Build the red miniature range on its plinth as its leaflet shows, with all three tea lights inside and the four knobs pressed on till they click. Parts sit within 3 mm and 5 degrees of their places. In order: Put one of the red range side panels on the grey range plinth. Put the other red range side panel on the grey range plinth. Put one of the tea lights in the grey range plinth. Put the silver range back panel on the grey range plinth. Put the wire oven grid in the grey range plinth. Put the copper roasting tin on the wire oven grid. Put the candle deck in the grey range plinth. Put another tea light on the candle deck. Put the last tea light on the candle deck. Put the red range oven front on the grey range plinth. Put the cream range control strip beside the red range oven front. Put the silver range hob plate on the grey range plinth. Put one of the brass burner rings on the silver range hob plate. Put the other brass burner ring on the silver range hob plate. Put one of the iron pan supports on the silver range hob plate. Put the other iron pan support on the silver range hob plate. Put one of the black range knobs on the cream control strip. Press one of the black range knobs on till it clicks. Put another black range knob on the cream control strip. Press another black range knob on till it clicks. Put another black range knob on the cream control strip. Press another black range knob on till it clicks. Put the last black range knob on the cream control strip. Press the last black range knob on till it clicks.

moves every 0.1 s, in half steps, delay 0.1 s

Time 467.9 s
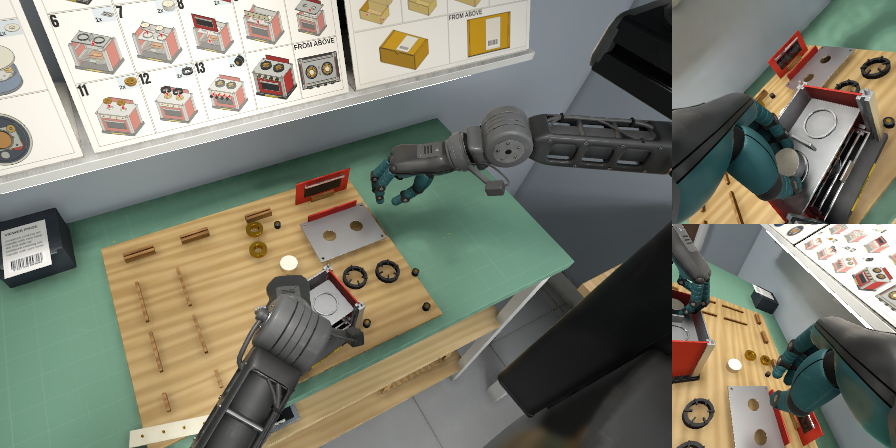C552 R538646381474596505404474511015t515532625i524562625m507562625r490540566e661593359 L498669330500600502513502401032t515479625i523433625m506432625r490459561e459645228

hold
hold
Lt500495499i500502500m500501500
Lt500498500i500501500
Lt500501500i500499500m500499500
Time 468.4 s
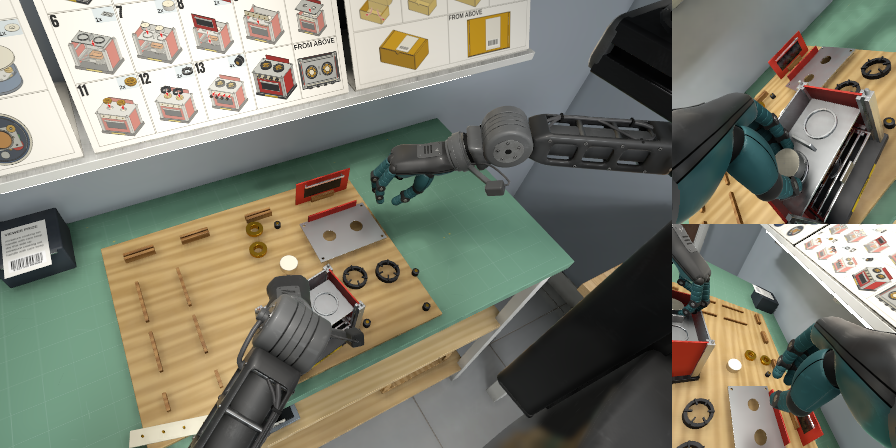C552 R538646381474596505404474511015t515532625i524562625m507562625r490540566e661594359 L498669330500600503513503401033t515480625i523433626m506432625r490459561e458645228

Lt500503500i500497500m500496500
Lt500505500i500494500m500494500
Lt500505500i500492500m500489501r500500502
Lt500502500m500488501r500501504
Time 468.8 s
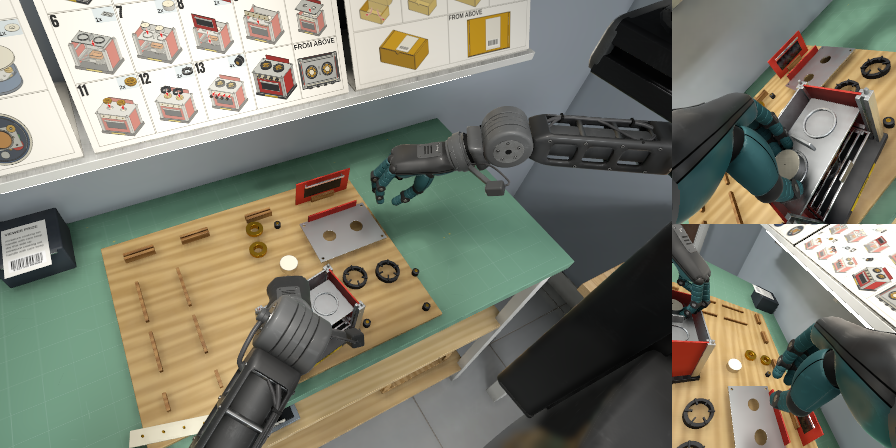C552 R538646381474596504404474511015t515532625i524562625m507562625r490540566e661594359 L498669330500600502513502401041t515485625i523427626m506430624r490459561e458645228

Lt500499500m500487501
Lm501487501r500500503
Li500499500m501487502
Lm501487502r500500501
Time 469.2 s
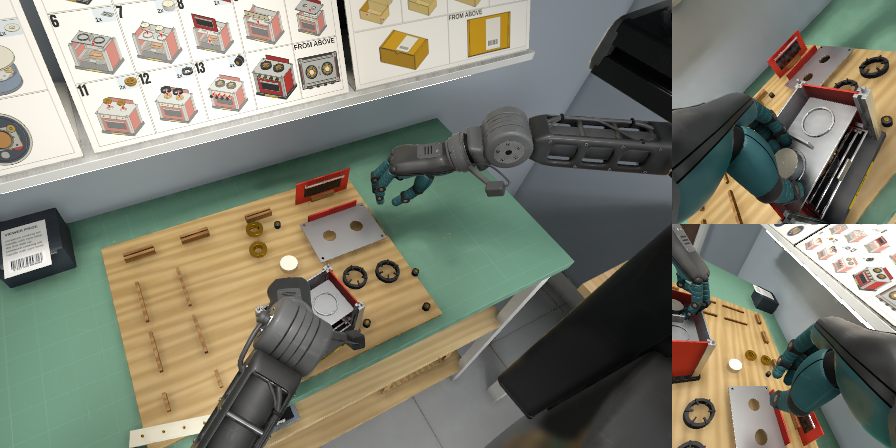C552 R538646381474596504404474511015t515532625i524562625m507562625r490540566e661594359 L498670329500600502513502401044t515484625i523423625m507426625r490459566e458645227

Lm500487502
Lm500487501
hold
Lm499487501
L495496506
L495480506t500500499m499487501
L493462512t500504499i500496500m499482500
L492450534500502500500t500504500
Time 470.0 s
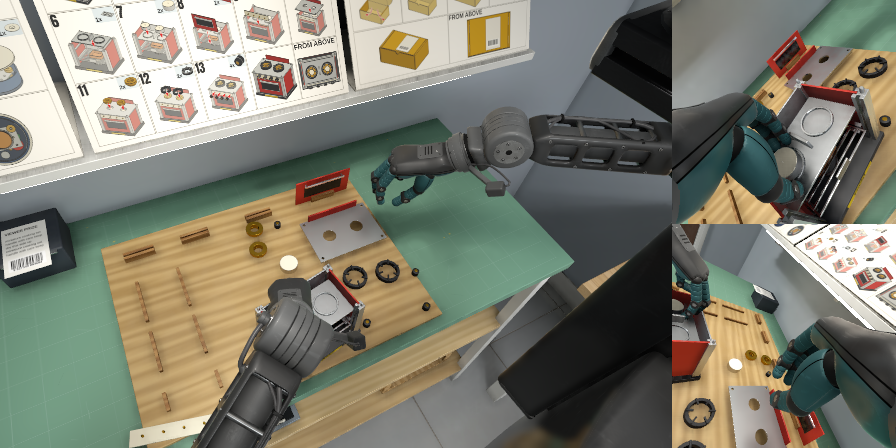C552 R538646381474596504404474511015t515532625i524562625m507562625r490540566e661594359 L499668329500600502513502401047t515484624i523423625m507420626r490460566e458645229

L492452556500508500500m499491500
L489466583500512500500m500496500
L489488601498514499500i500499500m501508500
L489516603498516499500m501510500
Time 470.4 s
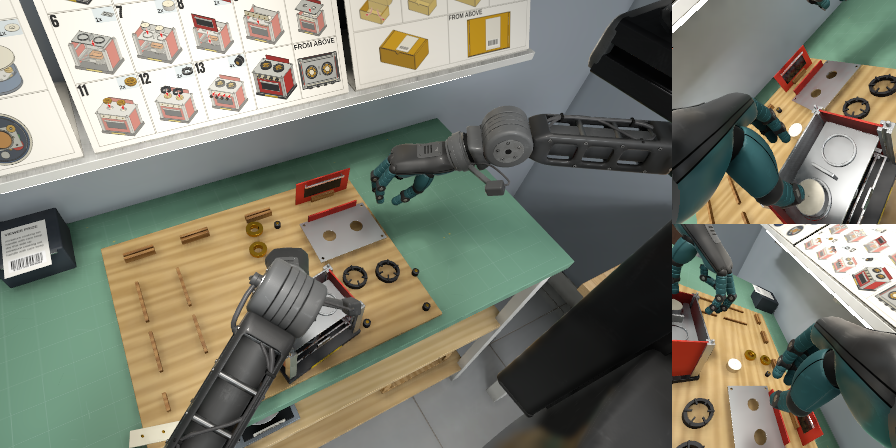C552 R538646381474596505404474511015t515532625i524562625m507562625r490540566e661594359 L496660342500600502507502400059t515488625i523419625m506408625r490460566e458644244

L489540596500518500500m500508500
L490564585502518501500
L493578577502516501500
L494582570500514500500
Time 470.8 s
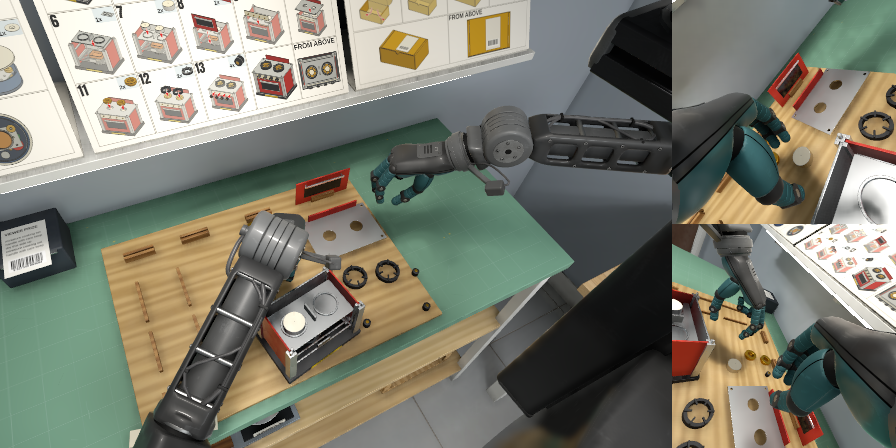C552 R538646381474596505404474511015t515532625i524562625m507562625r490540566e661594359 L494669361501600501495501400055t515488625i524418625m506418625r490460566e462643256

L492578561500514500500
L495564541
L497550520503504500500
L499530504
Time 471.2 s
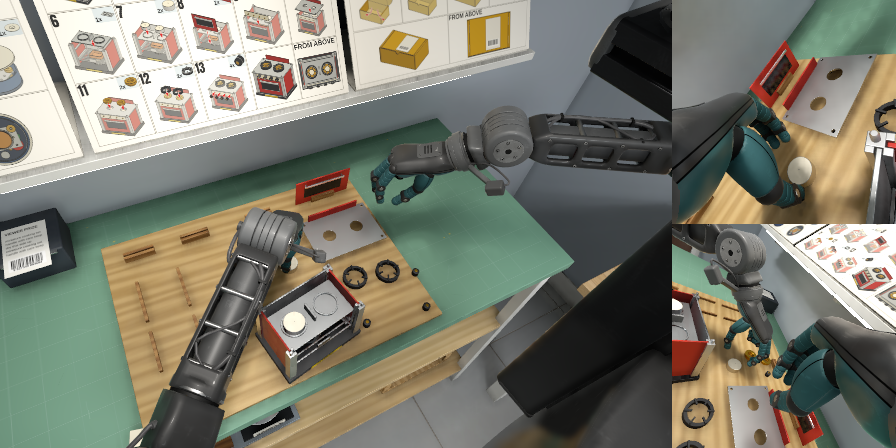C552 R538646381474596505404474511015t515532625i524562625m507562625r490540566e661594359 L493683373501600501488501401054t515488625i524418625m506418625r490460566e465642262

hold
hold
L501500498
hold
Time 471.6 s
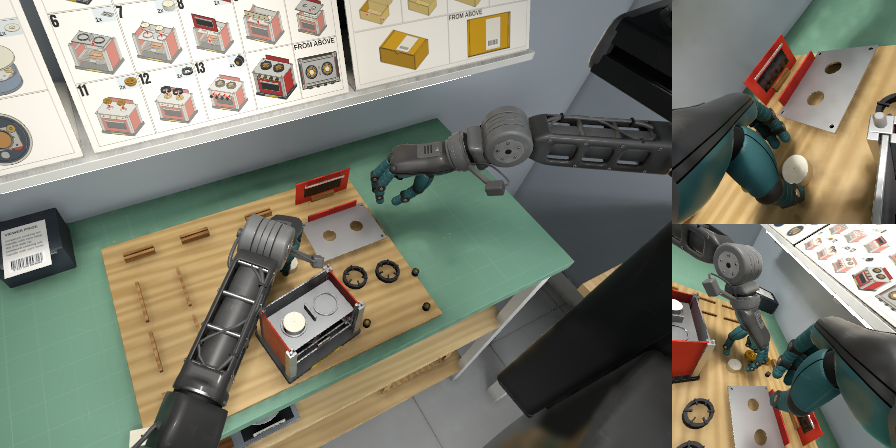C552 R538646381474596505404474511015t515532625i524562625m507562625r490540566e661594359 L493686373501600501487502401054t515488625i524418625m506418625r490460566e465643261

hold
hold
L499510502
L499520502
L499524502
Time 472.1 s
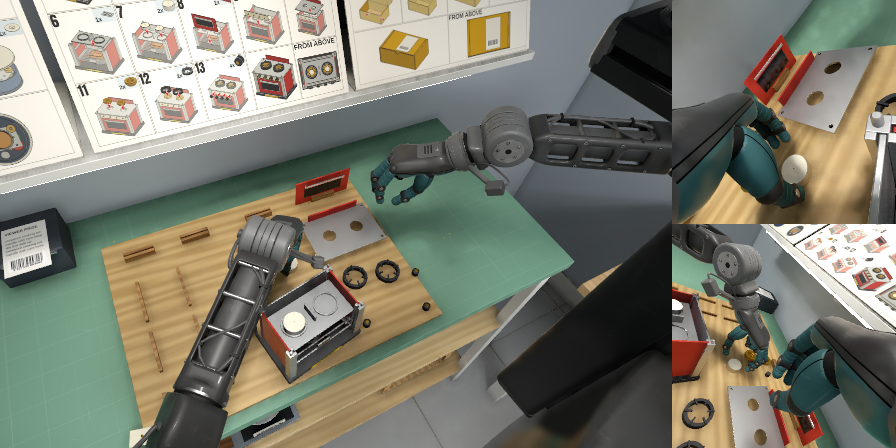C552 R538646381474596505404474511015t515532625i524562625m507562625r490540566e661594359 L493687373501600502487502401054t515488625i524418625m506418625r490460566e466643261

L499520502
L499516502
L500514500
L500510500
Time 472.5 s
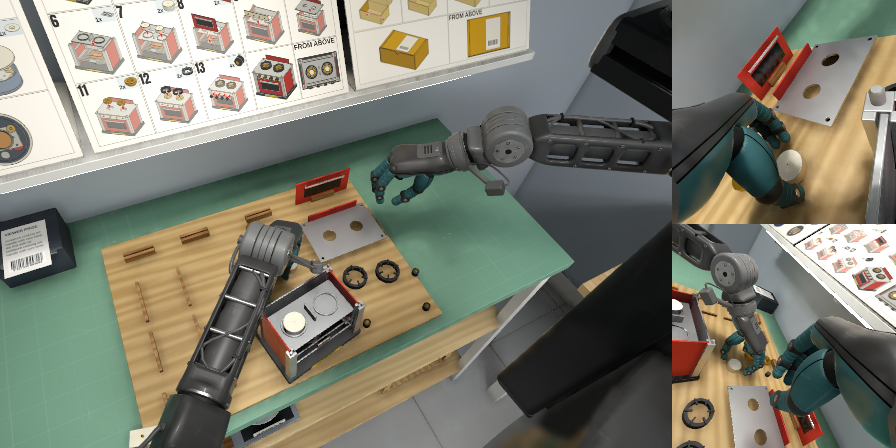C552 R538646381474596505404474511015t515532625i524562625m507562625r490540566e661594359 L493690373501600501487502401054t515488625i524418625m506418625r490460566e467643261

hold
hold
Lt500496500i500505500m500505500
hold
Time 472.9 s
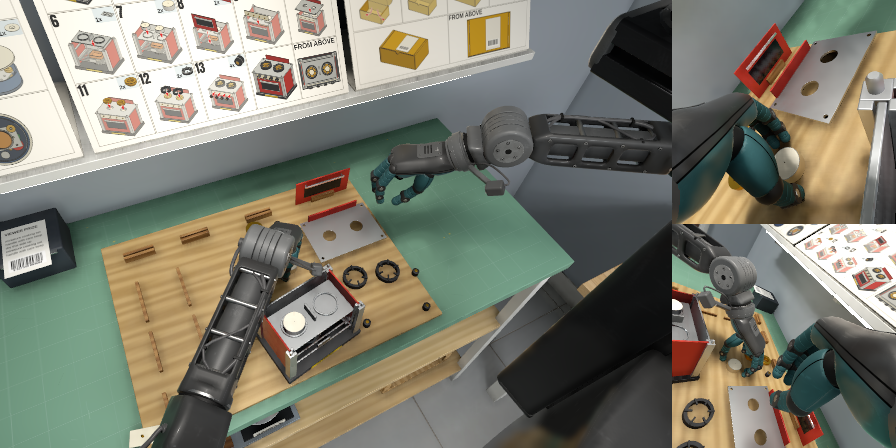C552 R538646381474596505404474511015t515532625i524562625m507562625r490540566e661594359 L493692373501600501487502401052t515487625i524420626m506419625r490460566e467644261

Lt500496500i500505500m500505500
Lt500496500i500505500m500505500
Lt500496500i500505500m500505500
Lt500496500i500505500m500505500
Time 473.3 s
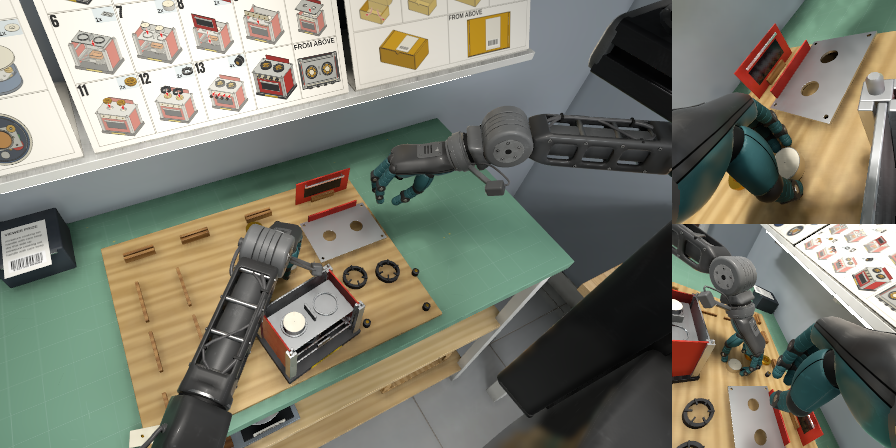C552 R538646381474596505404474511015t515532625i524562625m507562625r490540566e661594359 L493692373501600502487502401040t515482625i524427626m506426625r490460566e467644261

Lt500496500i500505500m500505500
Lt500495500i500505500m500505500
Lt500495500i500506500m500505500
Lt500497499i500502499m500501499
Lt501495499m500502499r500500498
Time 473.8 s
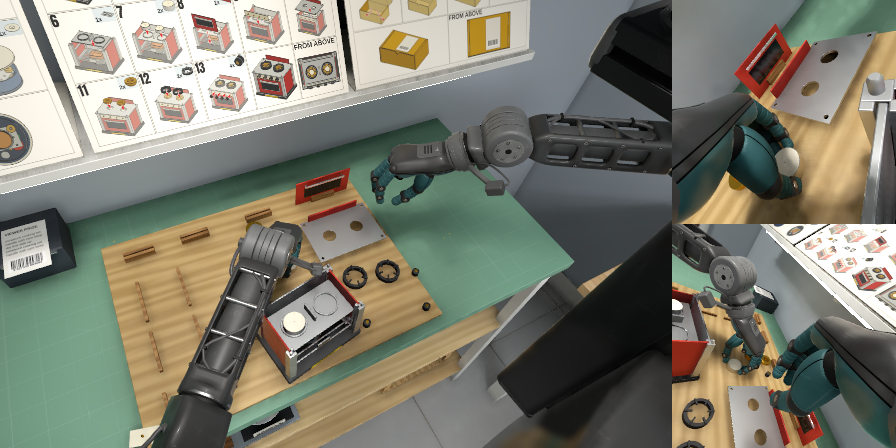C552 R538646381474596505404474511015t515532625i524562625m507562625r490540566e661594359 L493692373501600502487502401033t515479625i524432626m506431626r490460566e467644261

Lm500501499r500500497
Lr500500497
Lt500495499r500500497
hold
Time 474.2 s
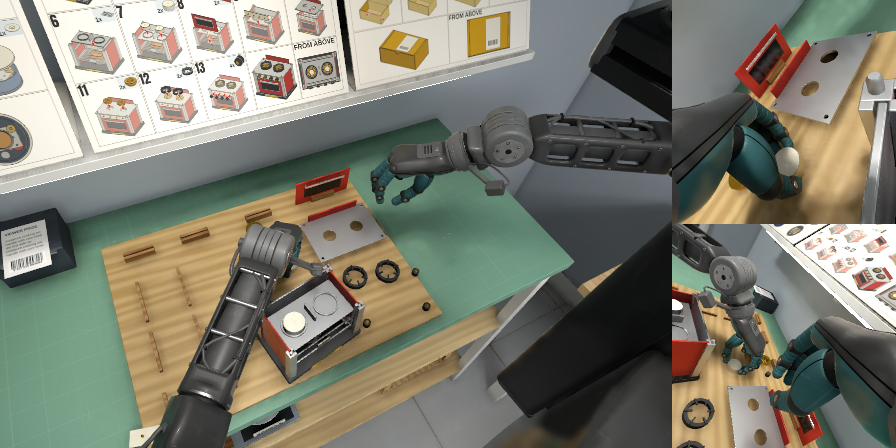C552 R538646381474596505404474511015t515532625i524562625m507562625r490540566e661594359 L493692373501600502487502401033t515478624i524431625m506431625r490460562e467644261

L500498500
L500484500
L500468500
L501456498
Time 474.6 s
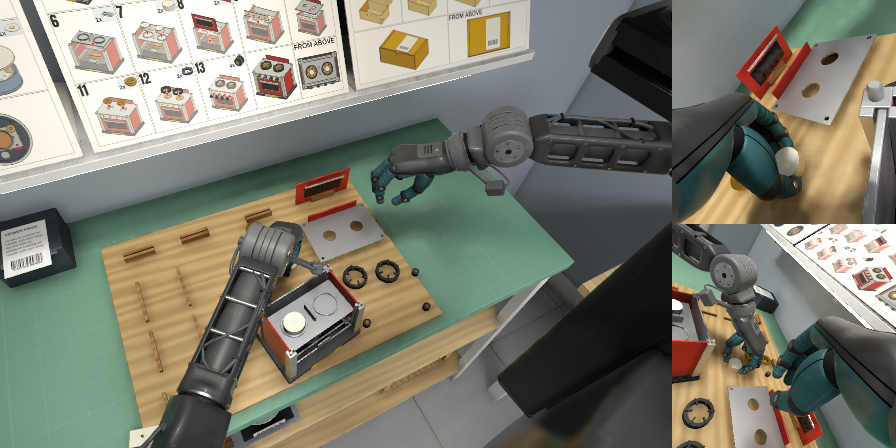C552 R538646381474596505404474511015t515532625i524562625m507562625r490540566e661594359 L493689373501600502487502401033t515478624i524431625m506430625r490460561e466643261

L503454492500498500500
L511444478498494499500
L520432465498490499500
L526420457500486500500e488498486
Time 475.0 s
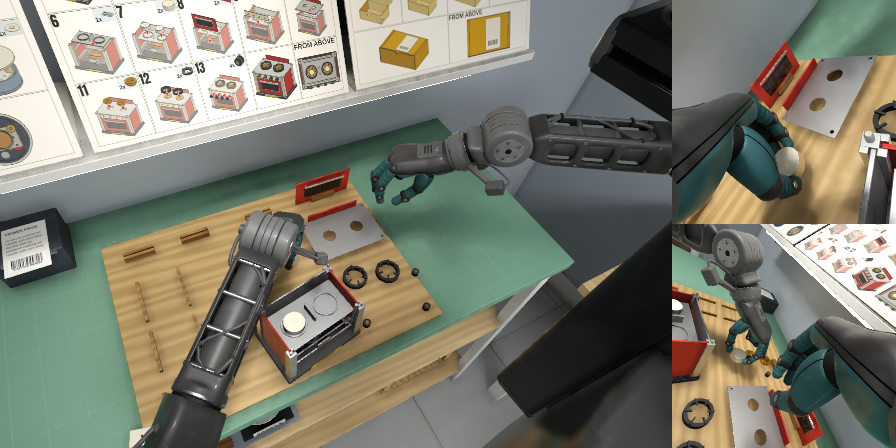C552 R538646381474596504404474511015t515532625i524562625m507562625r490540566e661594359 L495677369501600501491502400033t515478624i524431625m506430625r490460561e464643259

L527414453500486500500
L530416445500484500500
L537428436498484499500
L544460423497482500500
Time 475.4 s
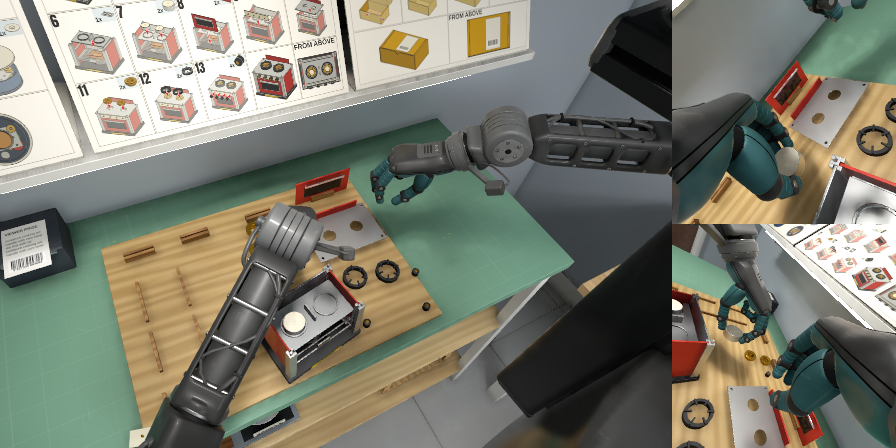C552 R538646381474596504404473511015t515532625i524562625m507562625r490540566e661593359 L501660358501600502502502400033t515478624i524431625m506430625r490460561e463643256

L546492417497484500500
L543518425499486502500
L535528442500490500500
L522532464
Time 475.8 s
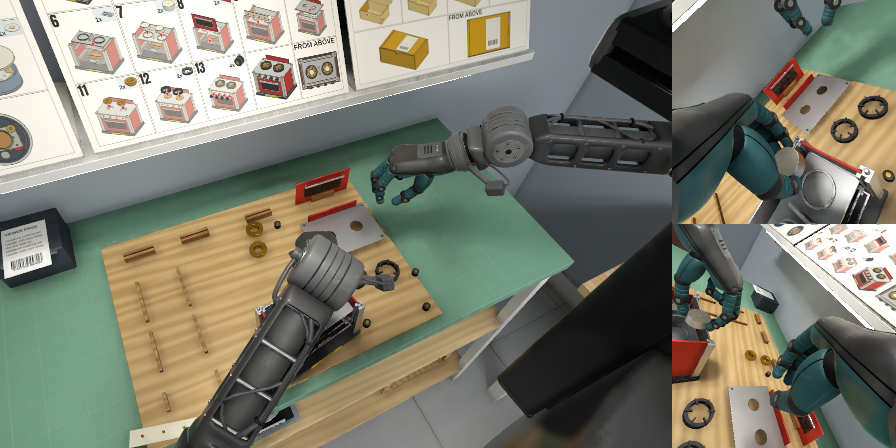C552 R538646381474596504404474511015t515532625i524562625m507562625r490540566e661593359 L510662343501600502512502401033t515478624i524431625m506430625r490460561e466648247

L510532483498498499500
L504520495
hold
hold
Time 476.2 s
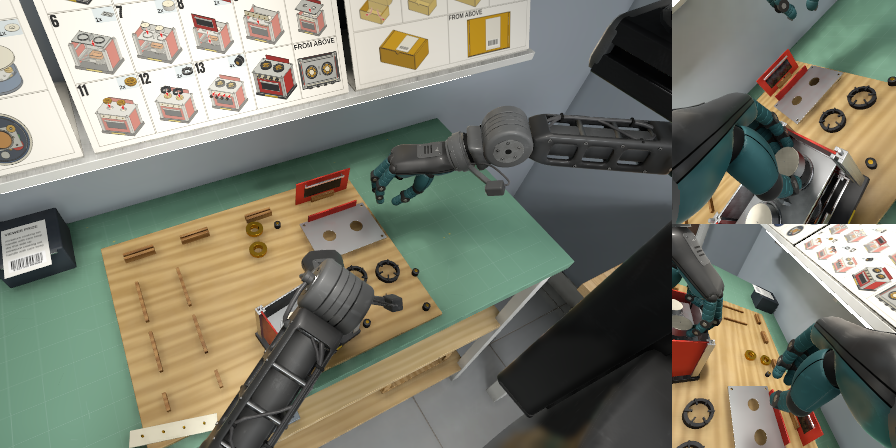C552 R538646381474596505404474511015t515532625i524562625m507562625r490540566e661593359 L511666340501600501514501401033t515478624i524431625m506430625r490460561e467649244

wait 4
L500506500499500502500
L501510498499500504500
L501512498499500504500
L500512497
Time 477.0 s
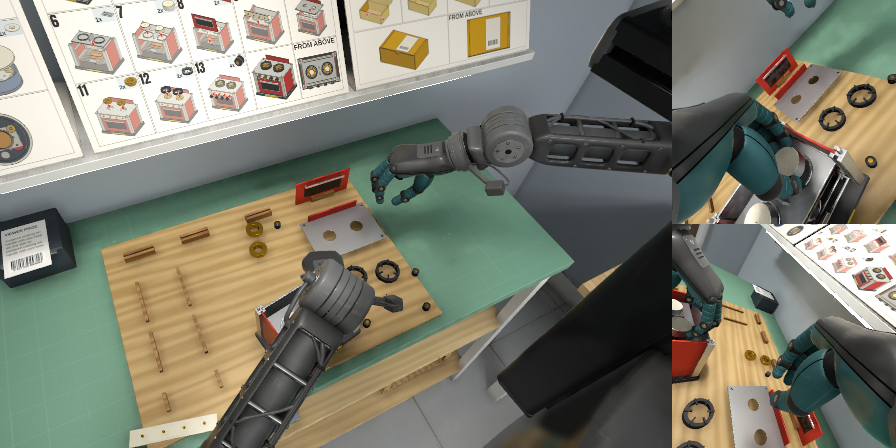C552 R538646381474596505404474511015t515532625i524562625m507562625r490540566e661593359 L511667340499600501513501401033t515478624i524431625m506430625r490460561e467649244

L498512499
L500512500
hold
L500504500
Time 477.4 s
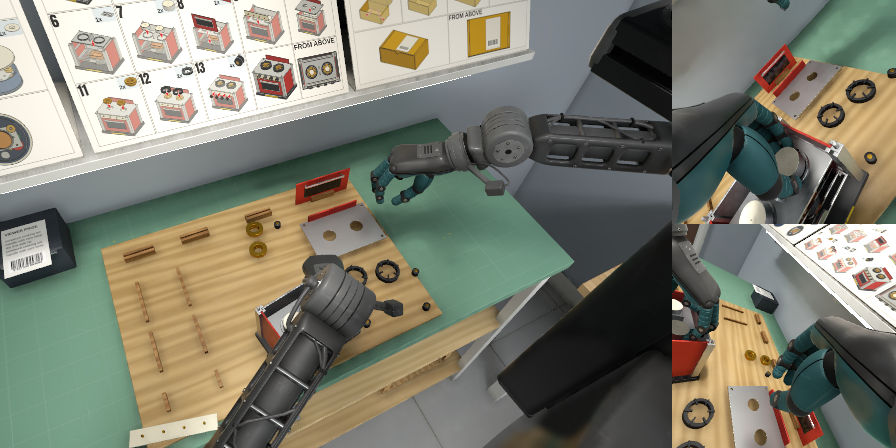C552 R538646381474596505404474511015t515532625i524562625m507562625r490540566e661593359 L511669340499600501513501401032t515478624i524431625m506431625r490460561e467649243

hold
hold
Lt500498500i500501500m500501500
Lt500499500i500500501m500500501
Lt500502500i500498500m500498500
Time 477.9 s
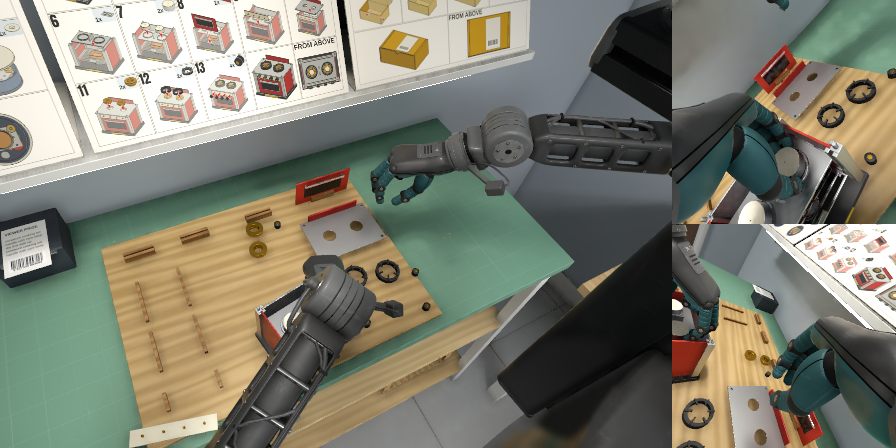C552 R538646381474596505404474511015t515532625i524562625m507562625r490540566e661593359 L511669340499600501513501401033t515479625i524431625m506431625r490460561e467649243

Lt500504500i500495500m500495500
Lt500505500i500493500m500492500r500500501
Li500495500m500490501r500500503
Lt500501500i500497500m500489501r500500504
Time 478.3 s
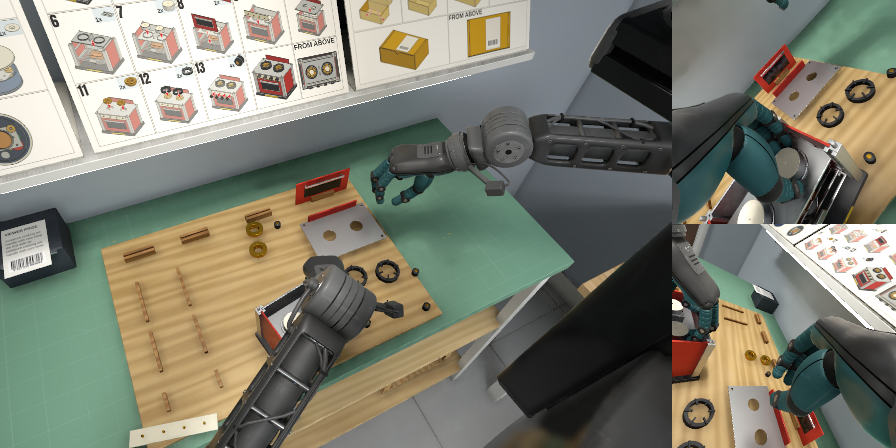C552 R538646381474596504404474511015t515532625i524562625m507562625r490540566e661593359 L511670340499600501513501401042t515484625i524424626m506429624r490460563e467649243

Lm500489501
Lm500488502
Lm500488502r500500501
Lm500487502
hold
Lm501486502
hold
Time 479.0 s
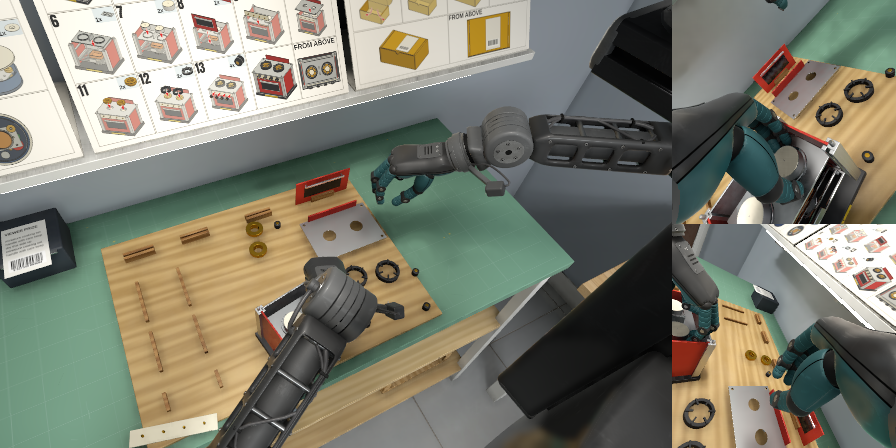C552 R538646381474596504404474511015t515532625i524562625m507562625r490540566e661593359 L511670340499600501513501401044t515484624i524423625m506426624r490460566e467649243

Lm500486502
Lm500486502
Rt500499500 Lm500485502
R495502506500504500500t500492500i500508500m500507500 L496490505
R489510515502512501500 L496472505m500485502
R481520526502522504500 L480454500500500500500m499487501
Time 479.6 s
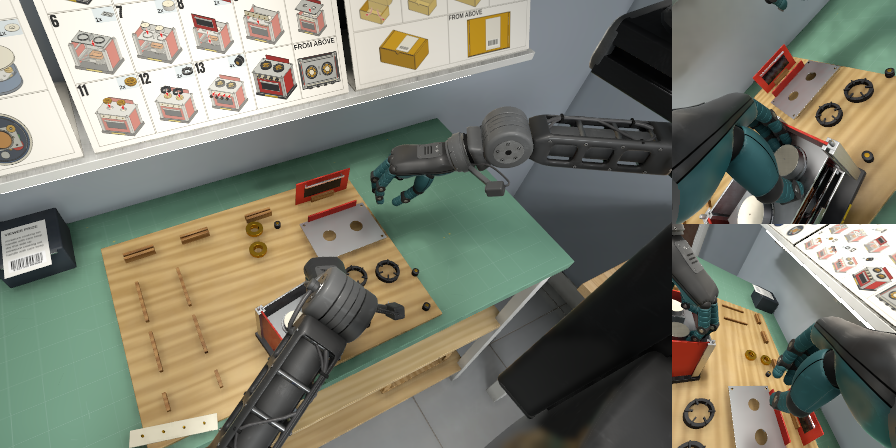C552 R538646381474596505404474513023t515528625i524566625m507566625r490540566e660594359 L512669339499600501513501401047t515484624i524423625m507420626r490460566e467649244

R475528534502528504500 L457448488503504500500m499492501
R473536537502534504500 L431454472507508500500m499501500
R471538540504538505500 L413466459510510500500m500510499e429462424
R469540542505538506500 L403474454511510498500m500511499
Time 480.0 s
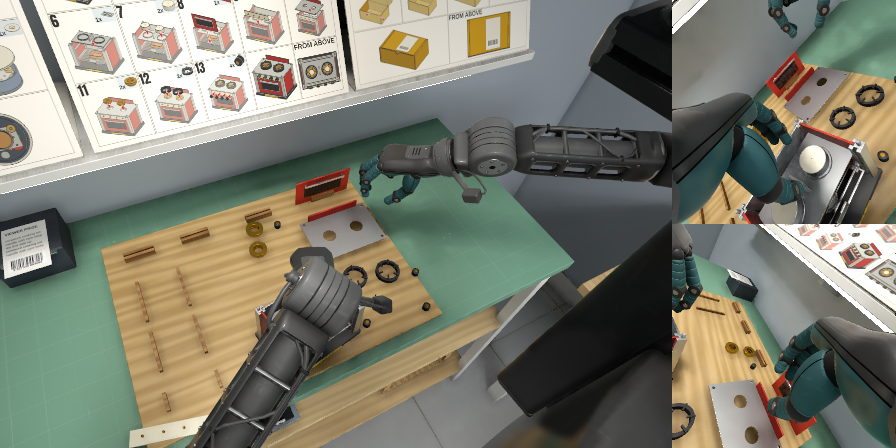C552 R533652389473596512410471532030t515524625i524570625m507569625r490540566e655603361 L502659336499600504509504401051t515484624i524423625m506413627r490460566e457644236

R467540542505538506500 L398476453511512498500m500508499
R469540542505538506500 L398476453511512498500
R469538542504538505500e450566493 L398476453511512498500
R468538544505538504500e446564493 L398476450511512498500
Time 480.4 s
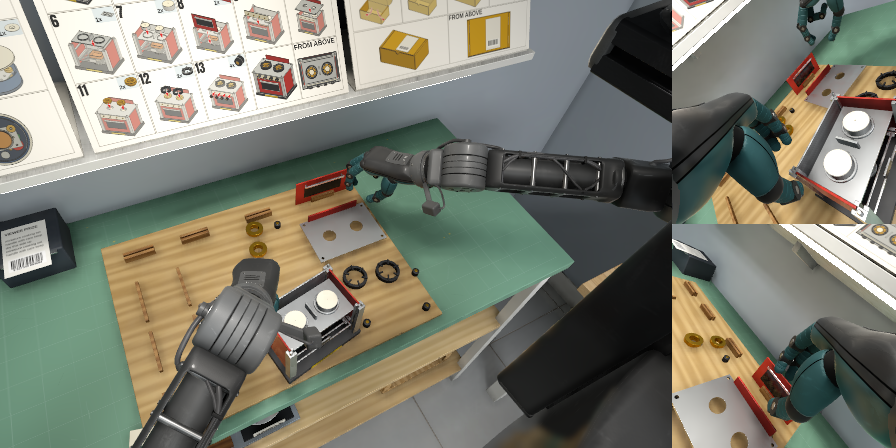C552 R526660398473594522423465554030t515524625i524570625m507569625r490540566e647616360 L482654327500599513501513401046t515484624i524423625m506423626r490460566e444629214

R468538544505538504500e438564490 L397476452513512499500
R467540542506538505500e435564484 L399476451513512499500
R469540542505540506500 L403476454511510498500
R464538546504536505500 L418478463511508498500
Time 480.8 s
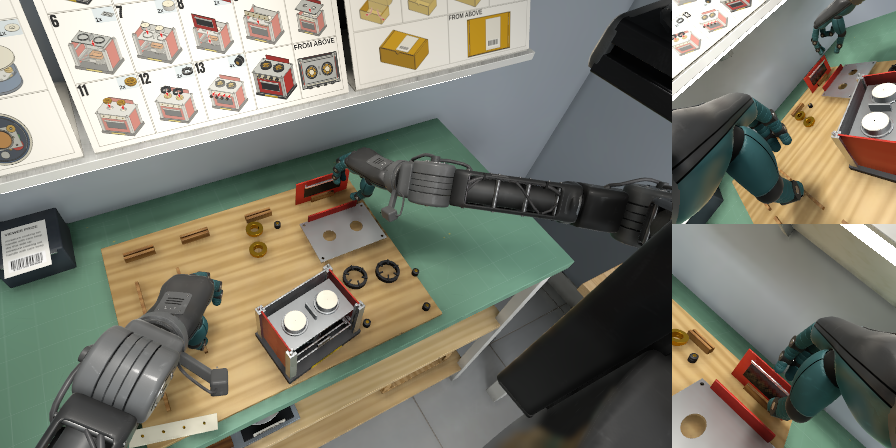C552 R520668407477592531441461571030t515524625i524570625m507569625r490540566e634629357 L462649317502598521492521403046t515484625i524423625m506423625r490460566e435599195

R459536552505534504500 L440484474508506499500
R462526552503524502500 L466490485504504501500
R468516544 L485496494
R482506529
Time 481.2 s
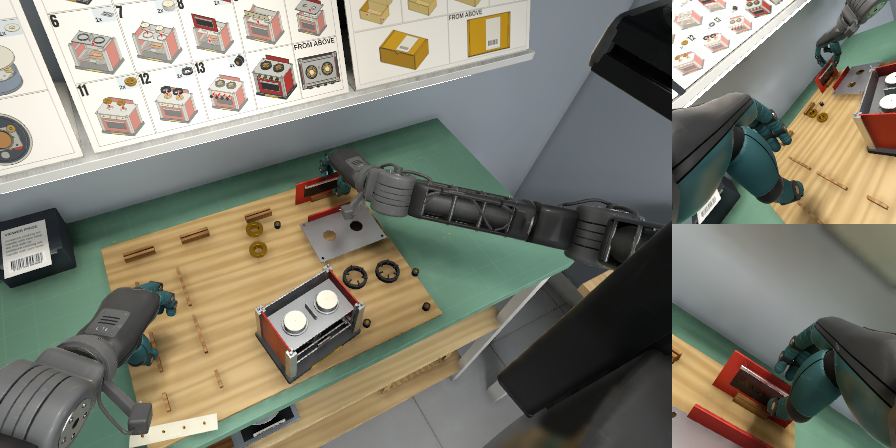C552 R512674417481591537458458581030t515524625i524570625m507569625r490540566e620635355 L451646313504597525488525404046t515484625i524423625m506423625r490460566e433578193

R492500514
L500500500
hold
hold
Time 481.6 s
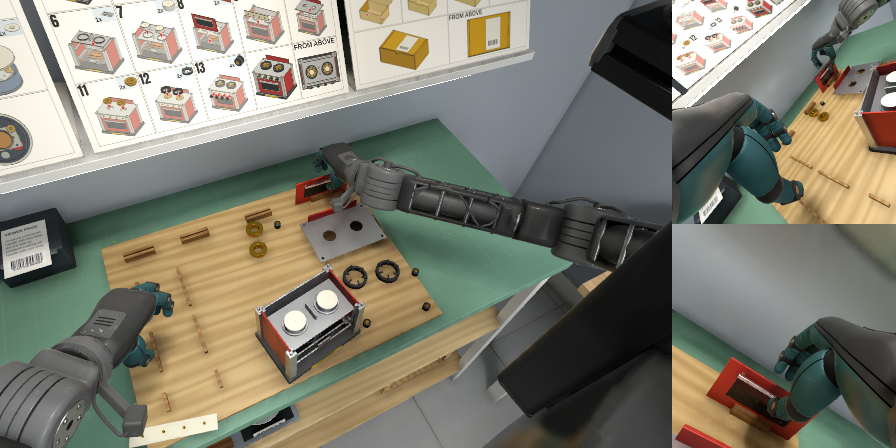C552 R510674420481591537458458580030t515524625i524570625m507569625r490540566e618635356 L451646313504597525488525404046t515484625i524423625m506423625r490460566e433579193

hold
R500504500
R497512508
R493522512503500500500e487502501
R492524514e486502502
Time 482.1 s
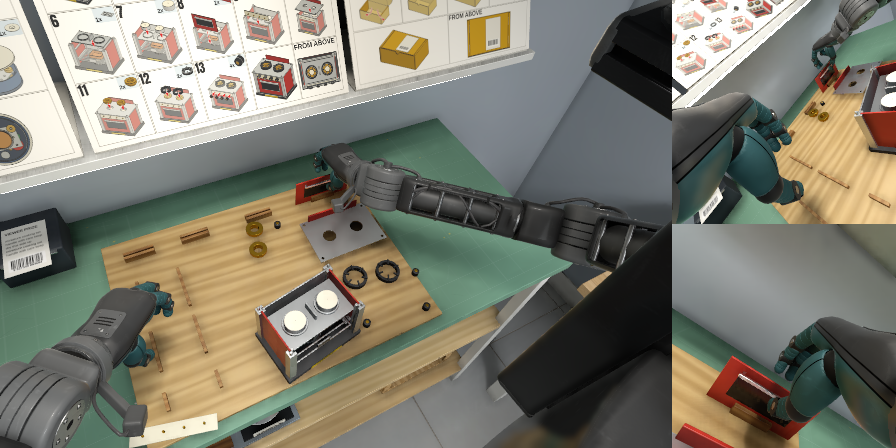C552 R510676421481591538458458580030t515524625i524570625m507569625r490540566e617636356 L451646313504597525488525404046t515484625i524423625m506423625r490460566e433579193

R495524511e488502499
R497520510
R497520508
R496512505
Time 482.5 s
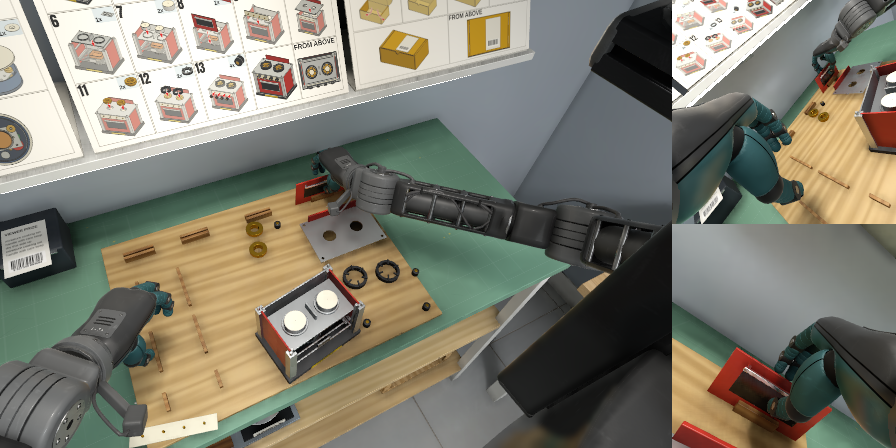C552 R509681424481590539458457580030t515524625i524570625m507569625r490540566e615636355 L451646313504597525488525404046t515484625i524423625m506423625r490460566e433579193

hold
hold
Rt500507500i500495500m500495500
hold
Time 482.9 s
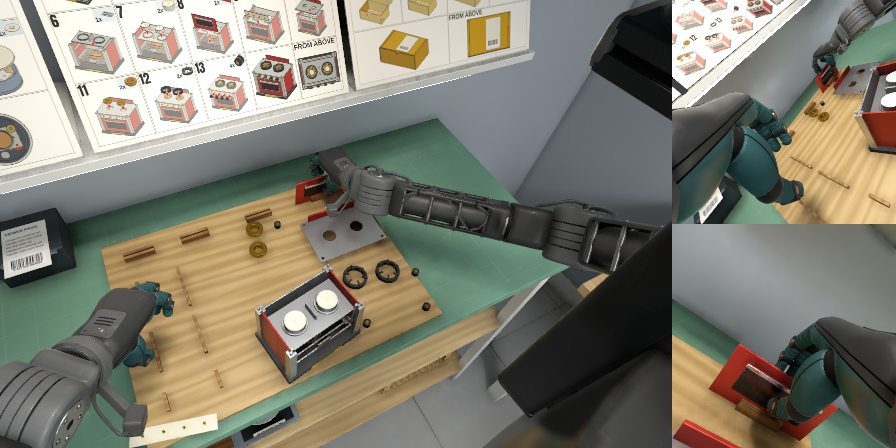C552 R509682424481590539458457580027t515526625i524568625m507568625r490540566e614636355 L451646313504597525488525404046t515484625i524423625m506423625r490460566e433579193

Rt500506500i499495500m500495500
Rt500505500i499495500m500495500
Rt500505500i500495500m500495500
Rt500505500i500495500m500495500
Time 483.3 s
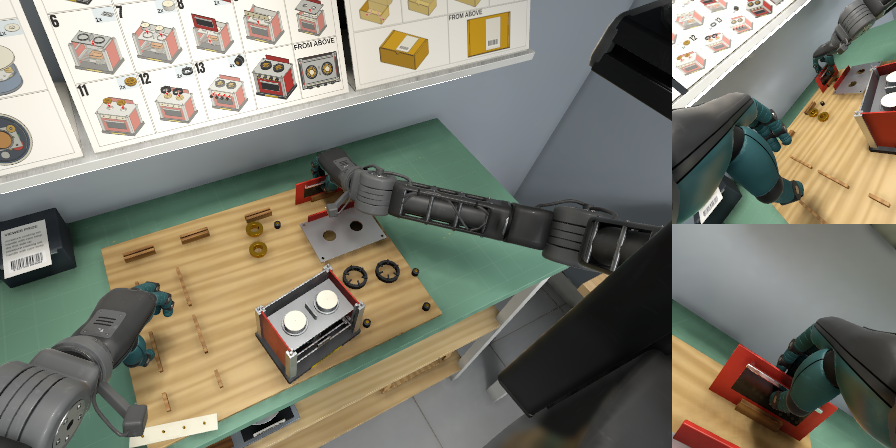C552 R509681424481590539458457580012t515534625i524561626m507561625r490540566e614636355 L451646313504597525488525404046t515484625i524423625m506423625r490460566e433579193

Rt500505500i500495500m500494500
Rt500506500i500494500m500494500
Rt500501500i500494500m500494500
Rt500500499i500494499m500495499
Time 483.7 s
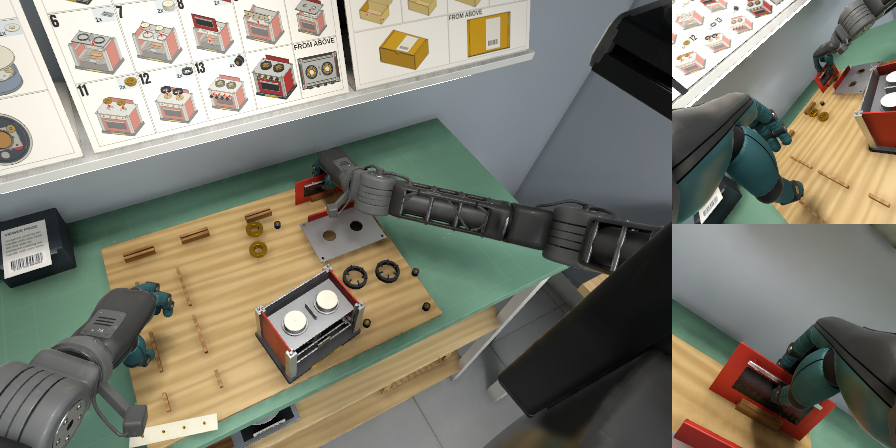C552 R509681424481590539458457580003t515537625i524555626m507554626r490540566e614636355 L451646313504597525488525404046t515484625i524423625m506423625r490460566e433579193

Rt501508498i499498499m499498499
Rt501510498r500500498
Rr500500497
Rr500500497
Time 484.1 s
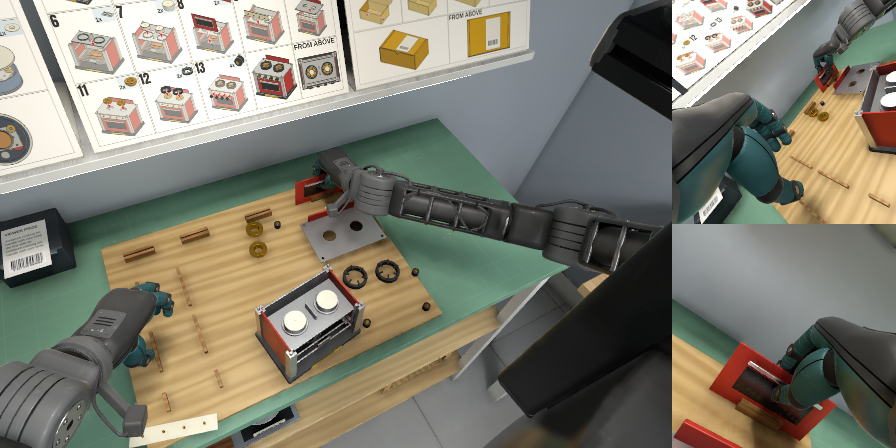C552 R509682424481590538458457580002t515538625i523555626m506554626r490540564e614636355 L451646313504597525488525404046t515484625i524423625m506423625r490460566e433579193

Rm500497498r500500497
hold
R500500503
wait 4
R500498500
R500486500
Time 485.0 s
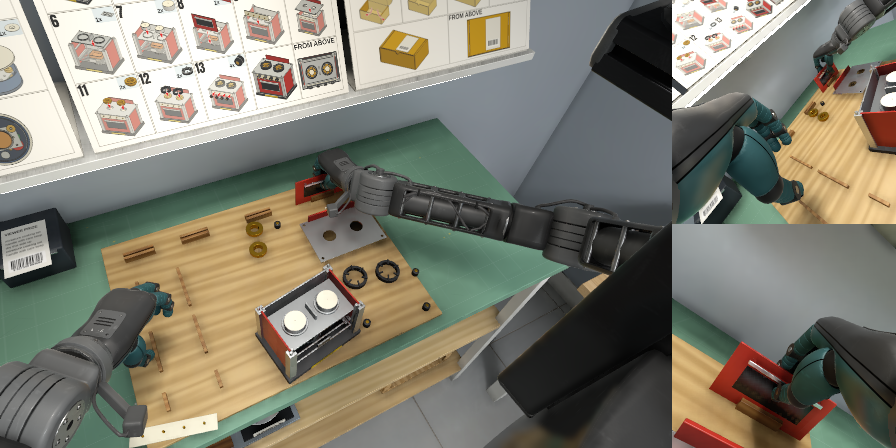C552 R509682424481590538458457580001t515538625i523555626m506554625r490540561e614636355 L451646313504597525488525404046t515484625i524423625m506423625r490460566e433579193

R500472503
R499460502
R501460498
R508466489t500506498r500501499
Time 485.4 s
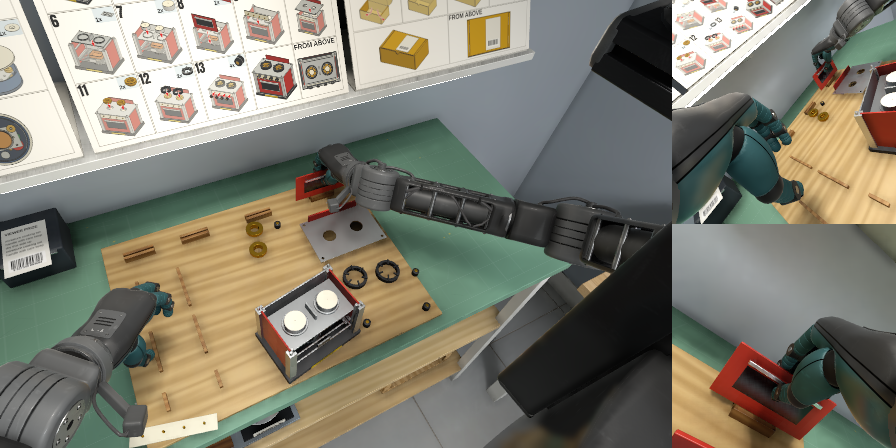C552 R509676424481590539458457580001t515539625i523555626m506554626r490540561e616635357 L451646313504597525488525404046t515484625i524423625m506423625r490460566e433579193

R519472477
R534474450e548496495
R545474429e563496492
R542470409500498500500e559498486
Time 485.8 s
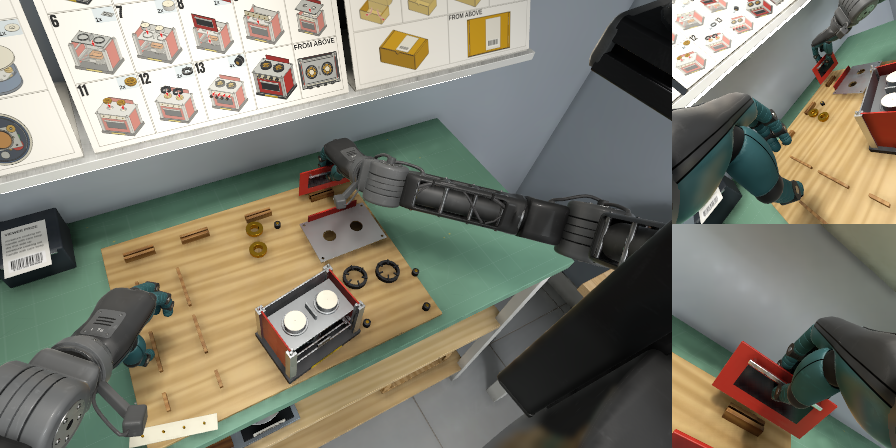C552 R514670417481590539458457580001t515539625i523555626m506554625r490541560e625634356 L451646313504597525488525404046t515484625i524423625m506423625r490460566e433579193

R526464400500496500500e545500483
R507458396500494500500e523504485
R493458394500494500500e507510488
R489460393498494499500e495514489
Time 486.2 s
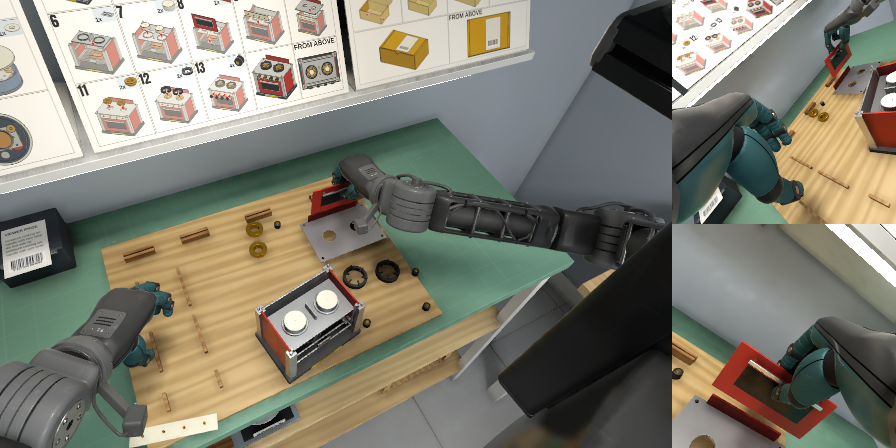C552 R518662397480590538456456578001t515539625i523555626m506554625r490541560e631635353 L451646313504597525488525404046t515484625i524423625m506423625r490460566e433579193

R488458395498494499500e488516489
R488456395498492499500e481518489
R489456393500492500500e473520486
R489458393500494500500e467522484
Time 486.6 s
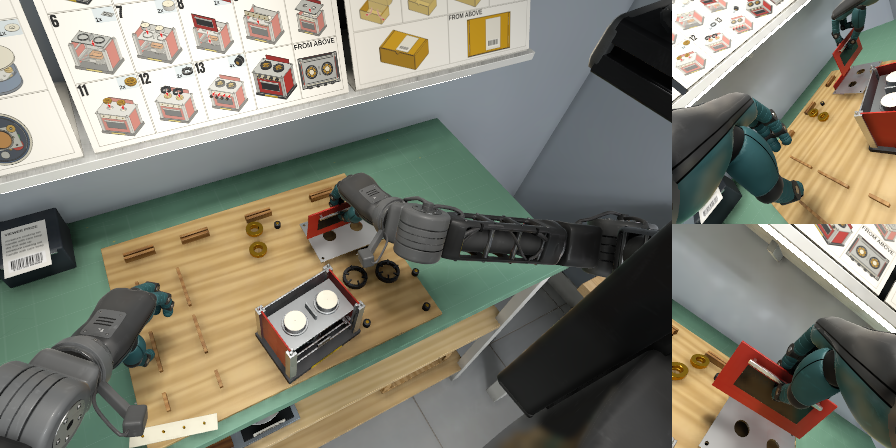C552 R516653375478590537452457577001t515539625i523555626m506554625r490541560e628638350 L451646313504597525488525404046t515484625i524423625m506423625r490460566e433579193

R488460395500494500500e459524482
R486464393500492500500
R487470392498492499500
R490484389498494499500
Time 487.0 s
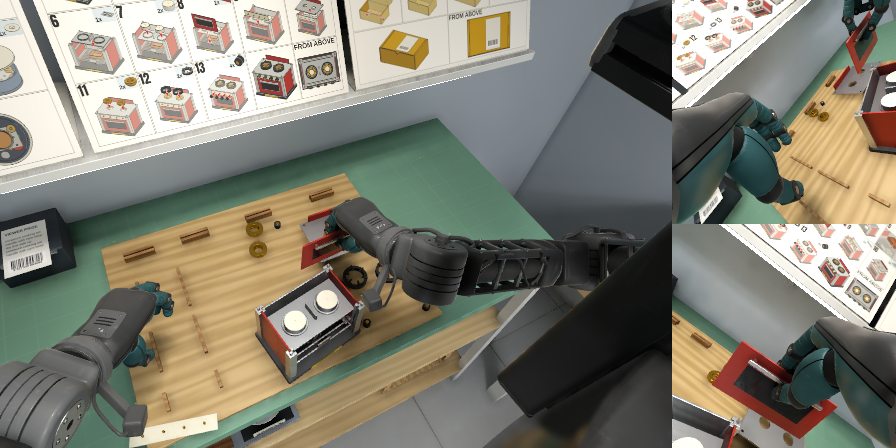C552 R514646353476590536448457574001t515539625i523555626m506554625r490541560e619644345 L451646313504597525488525404046t515484625i524423625m506423625r490460566e433579193

R489496390501494498500e449528465
R490508401500494500500e458524467
R490516419500494500500e471520469
R495526446e488514476
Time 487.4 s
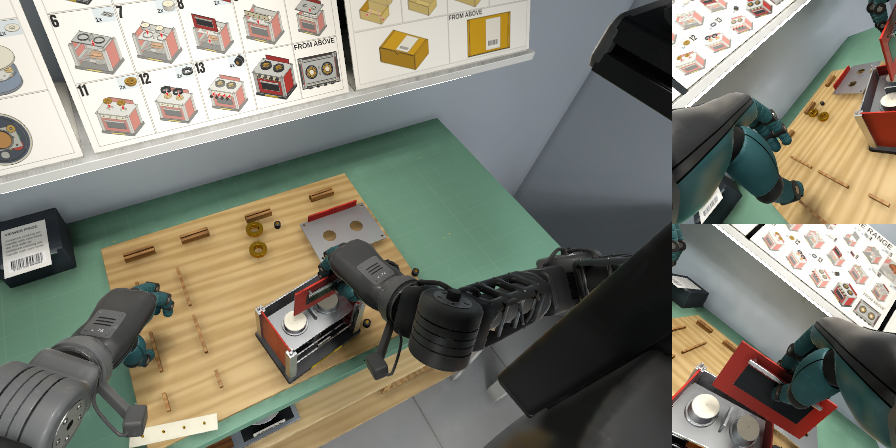C552 R512645331474590535445457572001t515539625i523555626m506554625r490541560e610649338 L451646313504597525488525404046t515484625i524423625m506423625r490460566e433579193

R497530473t499506498i500497499
R500520493
R501508498498498499500
R500500500
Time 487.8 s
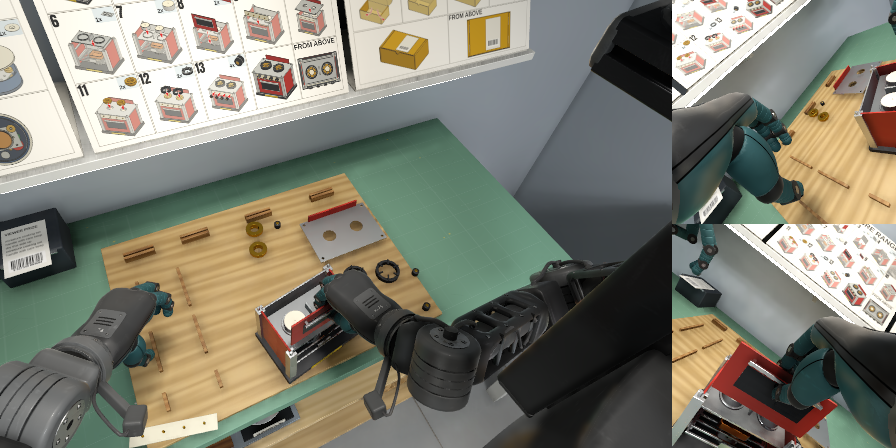C552 R511650326474590535445457571001t514539625i524555625m506554625r490541560e610650336 L451646313504597525488525404046t515484625i524423625m506423625r490460566e433579193

hold
hold
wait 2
R502504501497500500500
R503508500496500499500
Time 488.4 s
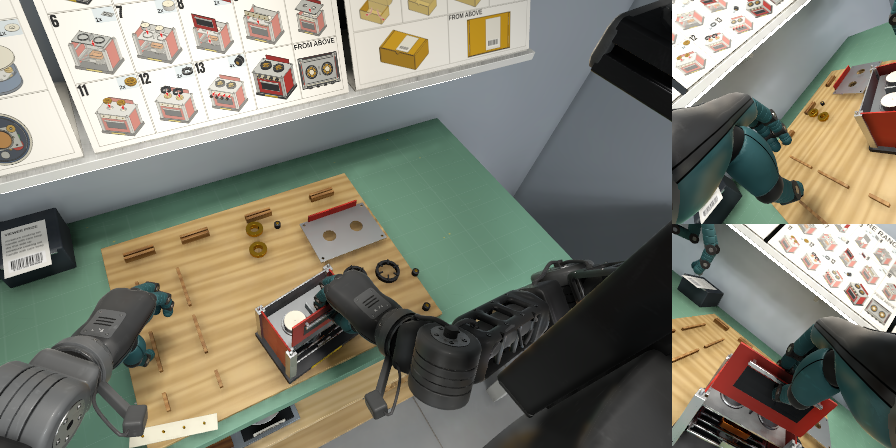C552 R511650326474590534444457571001t514539625i524555625m506554625r490541560e611650337 L451646313504597525488525404046t515484625i524423625m506423625r490460566e433579193

R503510500496500499500
R501512498
R500512500
R500512500
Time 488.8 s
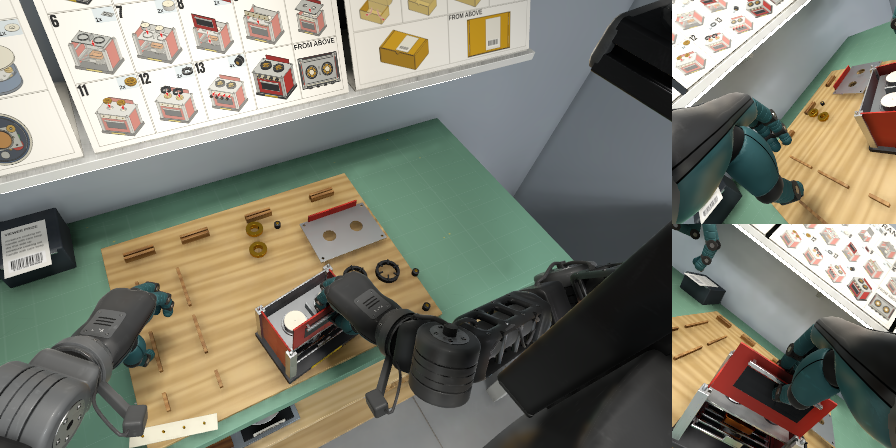C552 R512653326475591532444459572001t514539625i524555625m506554625r490541560e613650336 L451646313504597525488525404046t515484625i524423625m506423625r490460566e433579193

hold
R501504498
R502502501
hold
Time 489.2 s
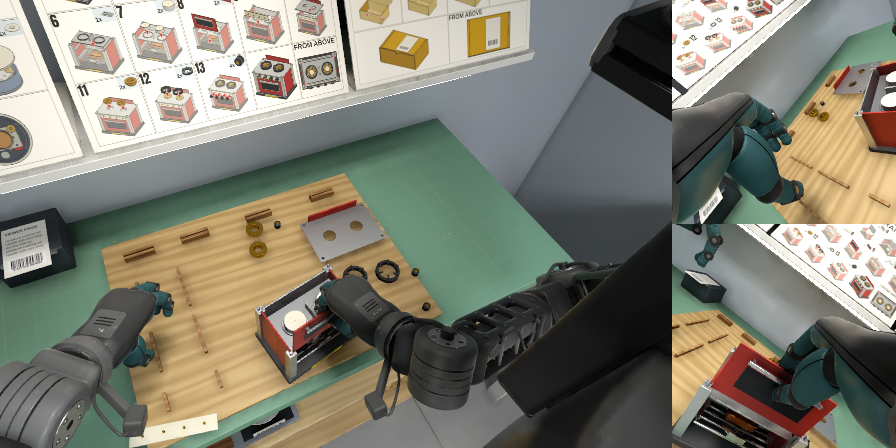C552 R512654326475591532444459572001t514539625i524555625m506554625r490541560e613650336 L451646313504597525488525404046t515484625i524423625m506423625r490460566e433579193

R499500504
R496500502
R496502499
R498502496
